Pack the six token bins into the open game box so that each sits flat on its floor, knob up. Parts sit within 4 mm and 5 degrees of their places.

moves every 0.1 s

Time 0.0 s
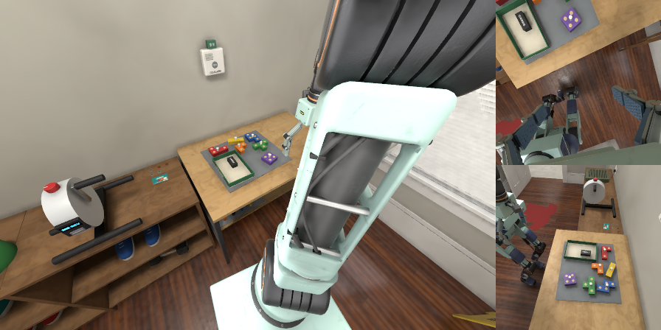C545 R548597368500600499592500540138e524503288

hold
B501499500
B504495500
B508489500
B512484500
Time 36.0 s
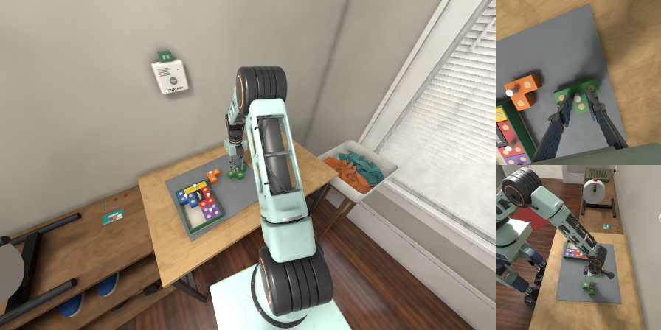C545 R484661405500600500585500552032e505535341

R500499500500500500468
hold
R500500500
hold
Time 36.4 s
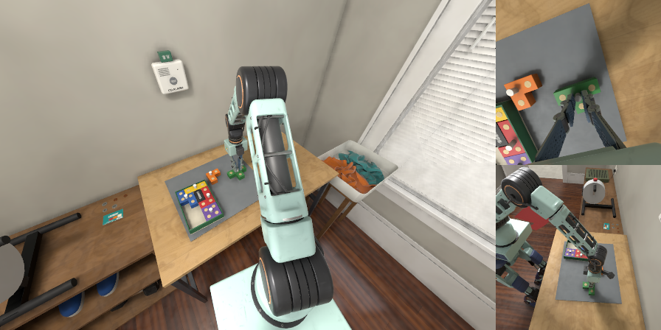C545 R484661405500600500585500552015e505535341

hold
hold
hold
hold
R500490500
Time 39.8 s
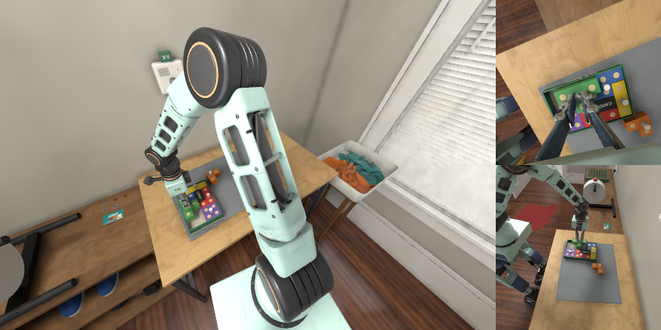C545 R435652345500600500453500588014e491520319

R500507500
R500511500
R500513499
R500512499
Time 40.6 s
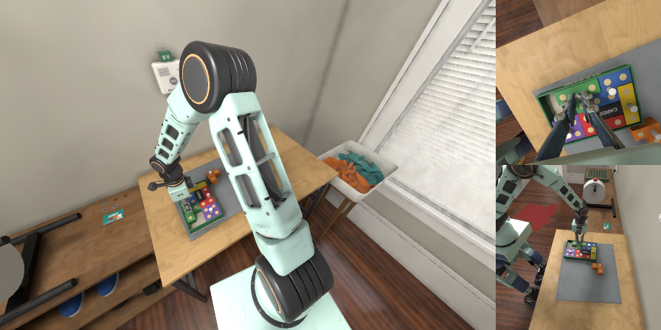C545 R435660345500600500453500588014e488524322

hold
hold
R501501500500500500511
hold
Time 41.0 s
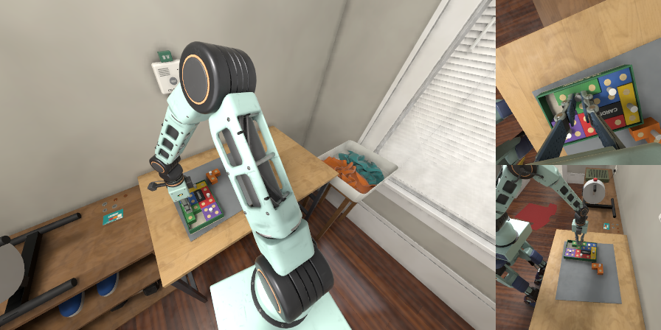C545 R435660345500600500453500588017e488524323

hold
hold
hold
hold
R499491500500500500515
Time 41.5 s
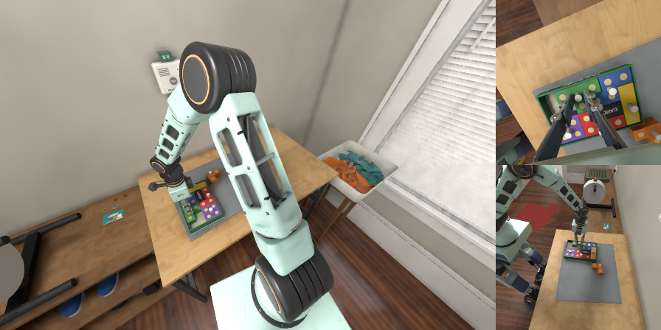C545 R435660345500600500453500588025e488524323

R500482501
R501477505
R503477511
R506484524500499500500
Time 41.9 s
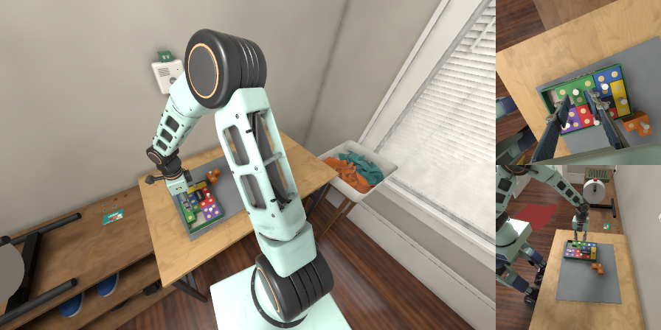C545 R436651348500600500453500588040e492520320

R510492537
R512498545500499500500
R513501547500498500500
R513502548
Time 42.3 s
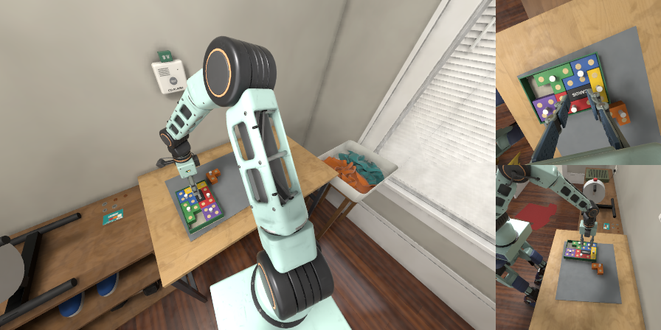C545 R440649366500600500451500587040e496524327

R513503548501499500500
R513503547501499500500
R513502547501498500500
R512502543
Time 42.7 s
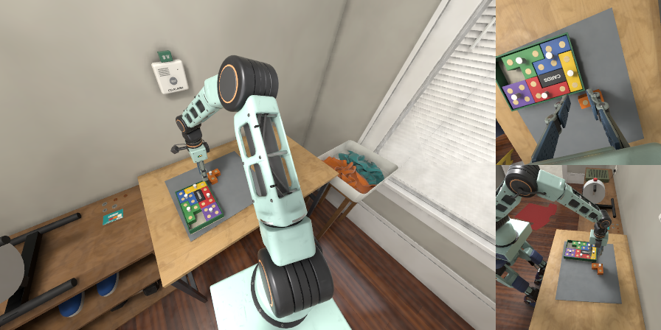C545 R446650387500600500449500586040e499532337

R510502537
R507502527501499500500
R504501517
R502500509
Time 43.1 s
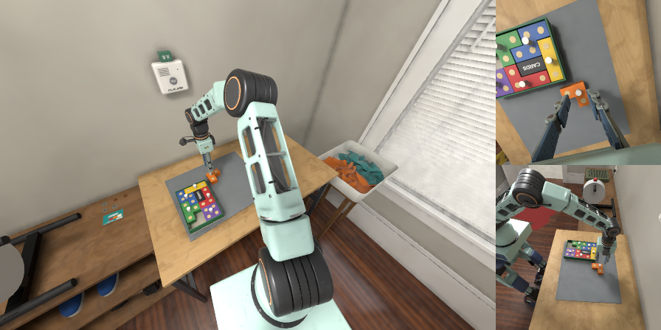C545 R449651399500600500448500585040e500538342

hold
hold
hold
hold
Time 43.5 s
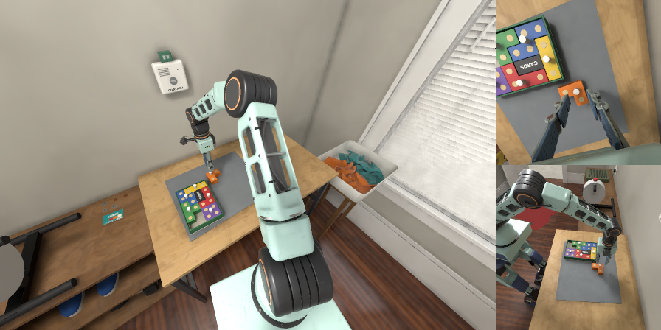C545 R449651400500600500448500585040e500539343

R500507499
R500514498
R500518498
R500518498500500500492
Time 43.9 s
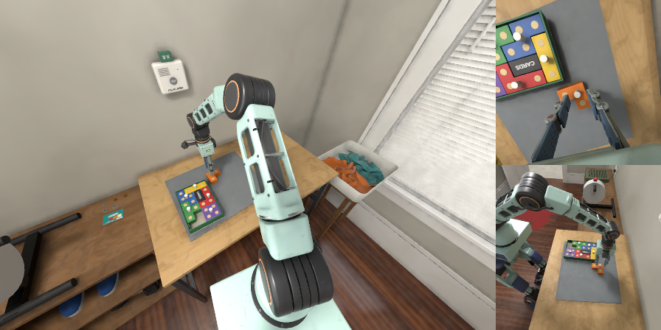C545 R449657399500600500448500585040e499540344

R500515499
R499512500
R499506500
hold
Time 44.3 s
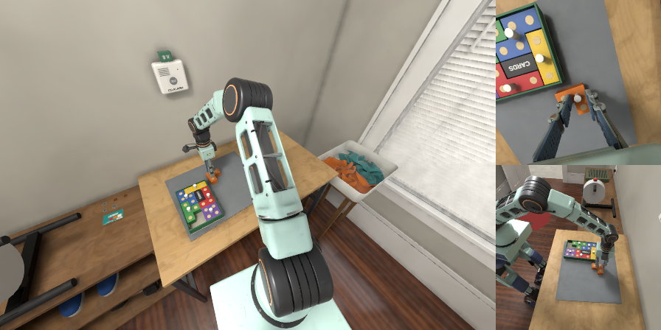C545 R449661399500600500448500585032e498543345

hold
R500500500500500500467
hold
hold
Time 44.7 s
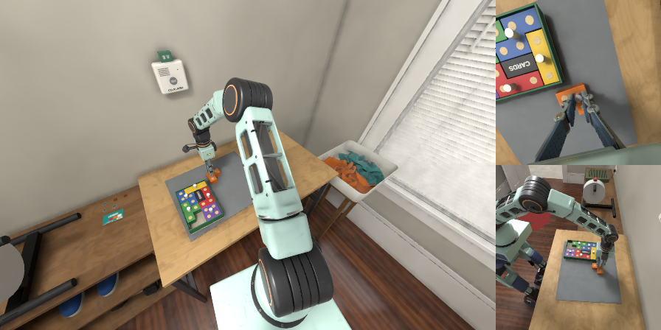C545 R449661399500600500448500585015e498543345

hold
hold
hold
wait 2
R500489500
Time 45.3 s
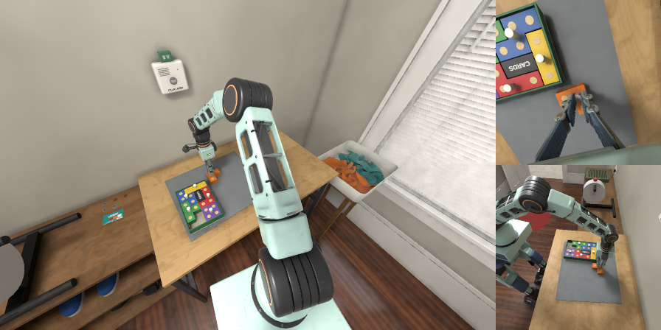C545 R449661399500600500448500585014e498543345

R500478499
R500467497500503500500
R500463494499508500500
R500470488499517500500
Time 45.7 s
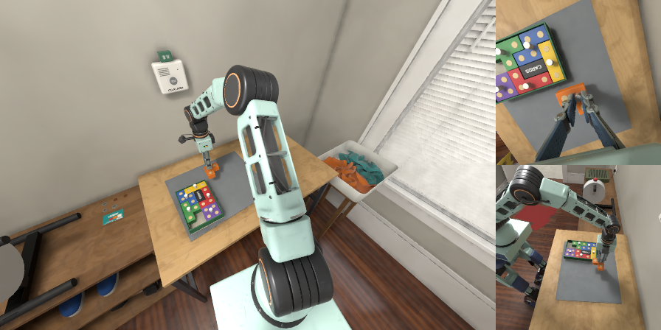C545 R449646397500600500456500590014e500536341

R500483482499526500500
R499492477500533500500
R499497474500537499500
R499499472499538499500
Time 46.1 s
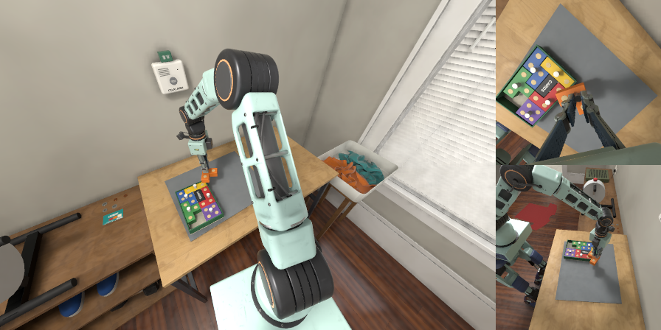C545 R449643387500600501506499600014e498527332

R499500473499538500500
R500500473499539500500
R500500473499538499500
R499500472499539499500
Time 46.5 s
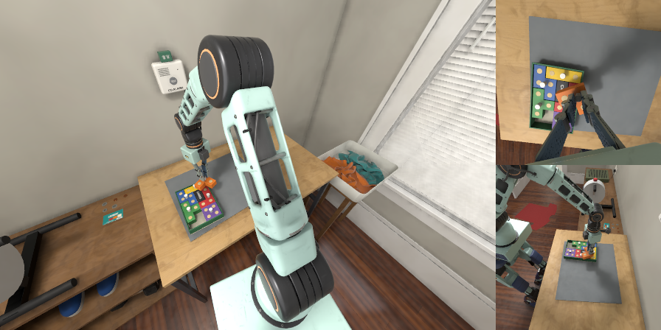C545 R449643375501600500561500580014e494521323

R499500472500539500500
R499500473500539500500
R500499473499539500500
R500500473499539499500
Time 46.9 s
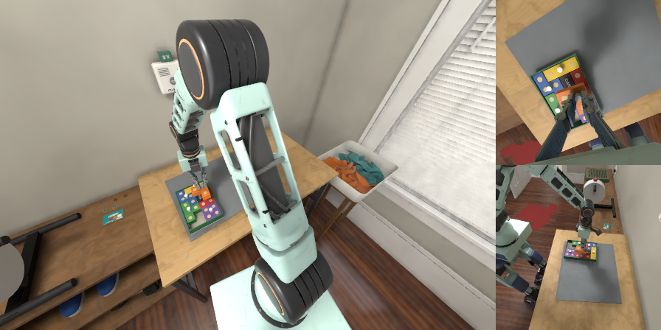C545 R449643362501600500595500531014e491516313

R500500473500538499500
R499500472500539499500e498492482
R499499473500538500500
R499500474499538500500
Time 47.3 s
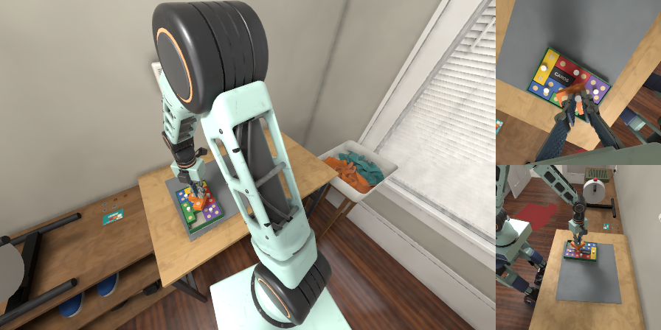C545 R449643350501600500596499473014e490513305

R500500473499539500500
R500500473500539500500
R500501473500538499500
R499507476500533499500
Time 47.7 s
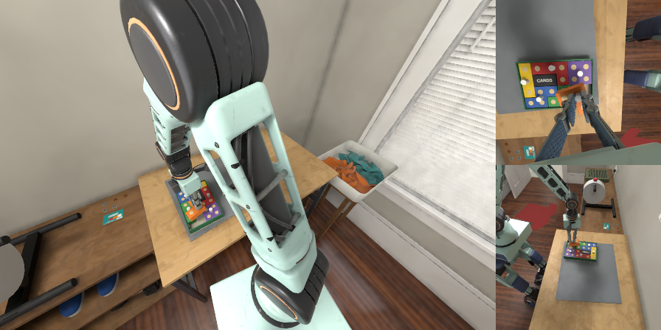C545 R449644339501600499566499425014e489510297

R499513482500526500500
R500516489500517500500
R500516495500508500500
R500510498
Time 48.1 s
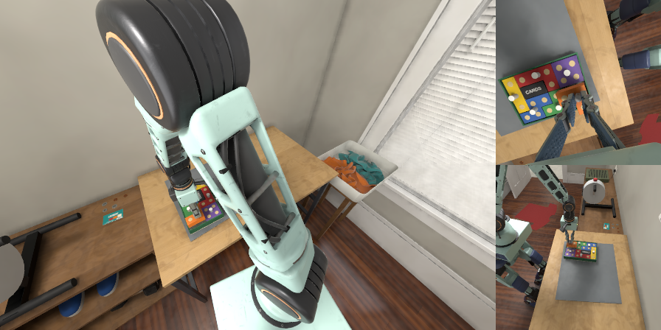C545 R449651334502600499548499412014e485512295

R500503499
hold
hold
R500501500500501500500
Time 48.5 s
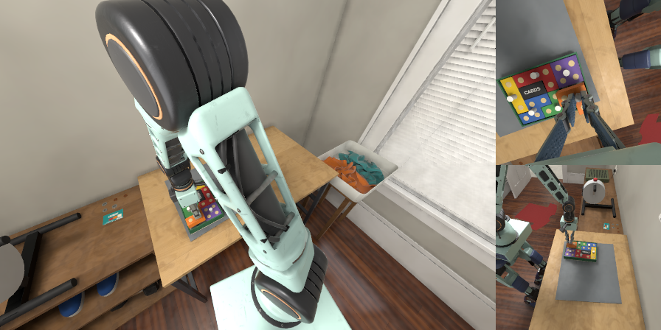C545 R449651334501600500548499412014e485512296

R501502499
R501503499
R501504499
R500506500
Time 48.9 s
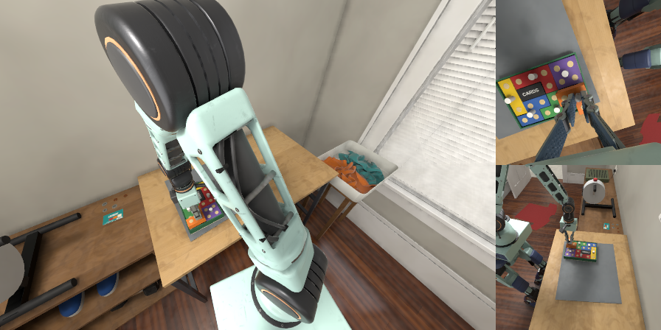C545 R449653334501600500548499412014e484512296

R500507500
R500510500
R500513500
R500512500
